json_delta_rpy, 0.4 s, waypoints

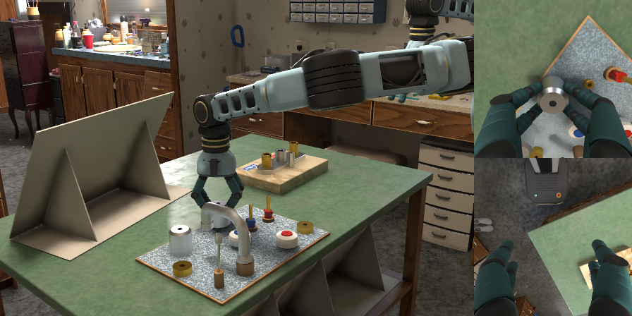R 343 61 1085, 0 0 -100, 0 100 0, 112, tips 19 -66 131, 19 66 131, -19 66 131, -19 -66 131. L 343 614 893, 0 0 -100, -51 -86 0, 28, tips 19 22 130, 19 -22 130, -19 -22 131, -19 22 130. Base. Camera -618 1008 1356, 86 -40 -32, -43 -90 -3

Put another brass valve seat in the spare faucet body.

{"right": {"position": {"x": 0.1, "y": 0.0, "z": 0.0}}, "left": {"position": {"x": -7.0, "y": 16.4, "z": -4.9}, "rotation": {"roll": 0.1, "pitch": 0.0, "yaw": 0.0}, "grip": 0.13, "thumb": {"thumb_x": 0.0, "thumb_y": -0.4, "thumb_z": -0.4}, "index": {"index_x": 0.0, "index_y": 0.9, "index_z": -0.5}, "middle": {"middle_x": 0.0, "middle_y": 1.0, "middle_z": -0.5}, "ring": {"ring_x": 0.0, "ring_y": -0.9, "ring_z": -0.5}}, "base": {"forward": -0.2, "left": 0.1, "turn_left": 0.0}}
